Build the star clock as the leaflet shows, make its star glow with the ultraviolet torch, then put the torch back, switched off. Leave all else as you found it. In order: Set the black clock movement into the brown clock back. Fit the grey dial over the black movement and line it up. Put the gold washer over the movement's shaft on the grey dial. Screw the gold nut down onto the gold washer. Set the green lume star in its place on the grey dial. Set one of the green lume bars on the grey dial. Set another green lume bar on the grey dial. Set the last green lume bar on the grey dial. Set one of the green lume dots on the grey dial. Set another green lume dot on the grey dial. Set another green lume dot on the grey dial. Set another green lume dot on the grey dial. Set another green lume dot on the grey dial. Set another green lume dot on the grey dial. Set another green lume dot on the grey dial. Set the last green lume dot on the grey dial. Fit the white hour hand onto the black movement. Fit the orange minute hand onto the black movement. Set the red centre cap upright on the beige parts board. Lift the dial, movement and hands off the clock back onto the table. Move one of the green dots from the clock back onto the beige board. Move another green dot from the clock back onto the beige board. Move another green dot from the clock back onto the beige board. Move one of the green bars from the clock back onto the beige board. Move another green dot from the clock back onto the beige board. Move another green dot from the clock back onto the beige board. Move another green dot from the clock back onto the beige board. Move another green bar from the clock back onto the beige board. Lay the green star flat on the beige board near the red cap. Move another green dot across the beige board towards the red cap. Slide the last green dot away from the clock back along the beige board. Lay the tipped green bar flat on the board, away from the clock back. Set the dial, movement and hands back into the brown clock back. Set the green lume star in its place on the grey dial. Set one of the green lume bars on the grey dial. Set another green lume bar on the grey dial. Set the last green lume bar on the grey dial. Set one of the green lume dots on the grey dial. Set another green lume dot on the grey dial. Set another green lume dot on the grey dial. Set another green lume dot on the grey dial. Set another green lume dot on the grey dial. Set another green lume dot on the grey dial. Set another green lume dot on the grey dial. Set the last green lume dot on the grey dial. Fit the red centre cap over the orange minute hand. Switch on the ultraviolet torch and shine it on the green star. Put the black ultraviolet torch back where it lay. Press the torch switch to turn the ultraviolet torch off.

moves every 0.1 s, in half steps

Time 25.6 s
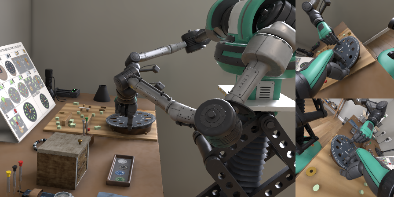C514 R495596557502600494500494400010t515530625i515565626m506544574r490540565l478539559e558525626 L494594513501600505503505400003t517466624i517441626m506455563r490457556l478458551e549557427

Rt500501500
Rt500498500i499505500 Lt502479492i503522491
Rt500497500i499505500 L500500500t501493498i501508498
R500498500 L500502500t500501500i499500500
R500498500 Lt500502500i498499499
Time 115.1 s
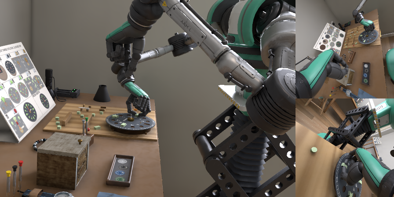C514 R501599550494595470594495467002t518534606i519557608m507545562r490543556l478542551e542529615 L492536446500600500559500419000t514459623i518449626m506456568r490458560l479460554e565532390

hold
hold
Rt500504498i501495497
Rt500500501i500499500
R500502500t500499500i500501500
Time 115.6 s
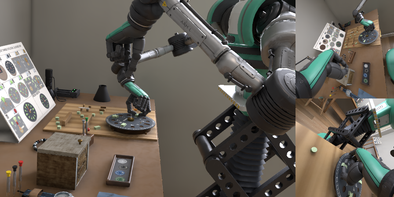C514 R501599550494595470594495467002t518534606i519557608m507545562r490543556l478542551e542529615 L492536446500600500559500419000t514459623i518449626m506456568r490458560l479460554e565532390

R500500500t500498500i500502500
R500498500t500497501i500503500
R502492501t500496501i499503500
R502484501t500494501i499507500m500499504r500500503l500499501
R500478500502504501500t500497499m500499506r500499504l501497503
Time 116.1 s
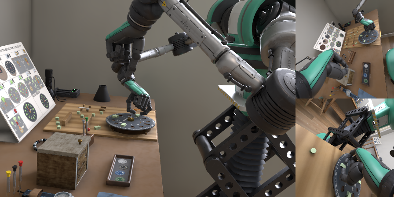C514 R502597550494595471594495467011t518528607i518563608m507544565r490542557l478541552e542528616 L492536446500600500559500419000t514459623i518449626m506456568r490458560l479460554e565532390

R496470495503520499500t500500499m500500507r500498507l501498505
R489464491504542498500i500501500m500500506l500499503e515478521
R478464482508572495500m500500506r499500504l500500502e523472528
R466468475510596492500r500500502l500500502
R459476468509610489500r500500502
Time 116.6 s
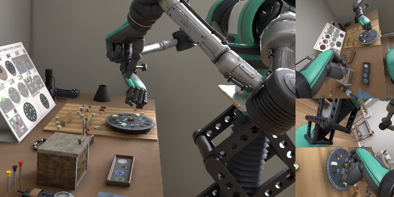C514 R496589546485598484560497420011t518529606i518565608m507544574r490541564l478539557e546523621 L492536446500600500559500419000t514459623i518449626m506456568r490458560l479460554e565532390

R456484465507612488500
R456490465503606488500r500500502l501500502
R457494467500600488500
R461498469498596487500
R461502469496594488500l500500501e497524489
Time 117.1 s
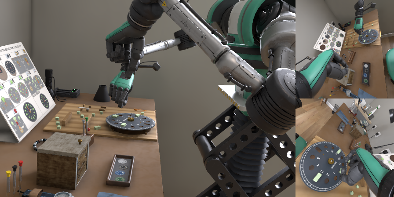C514 R485587538491600501473498404011t518529606i518565608m507544574r490541566l479539559e548522623 L492536446500600500559500419000t514459623i518449626m506456568r490458560l479460554e565532390

R461504469495596490500r500499500e504558474
R459508468494602491500e505578461
R457512471492606490500e497580449
R455516470489610491500e487578433
R456520468487612494500e482580418
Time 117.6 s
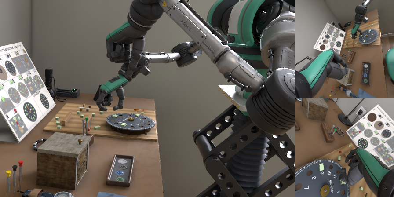C514 R474590530501600496407499464011t518529606i518565608m507544574r490540566l479539560e547540612 L492536446500600500559500419000t514459623i518449626m506456568r490458560l479460554e565532390

R458526469488614497500e483578402
R463534472488614500500e483574391
R470540477487614502500e487564384
R479544480488606504500e492552387
R490538486492584505500e496534408
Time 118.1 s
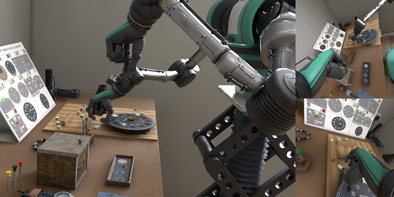C514 R466600524492599486417501556011t518529606i518565608m507544574r490540566l479539560e544557585 L492536446500600500559500419000t514459623i518449626m506456568r490458560l479460554e565532390

R497526493497558505500
R500514500501530503500
hold
hold
hold
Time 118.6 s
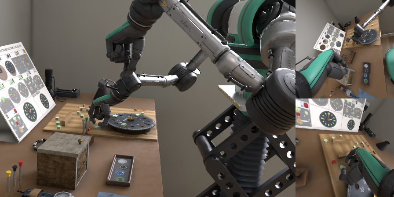C514 R466602523487599488429500571011t518529606i518565608m507544574r490540566l479539560e544559577 L492536446500600500559500419000t514459623i518449626m506456568r490458560l479460554e565532390

R503504495500494500500
R504506490500490500500
R504508493500492500500
R501508498
R500508500
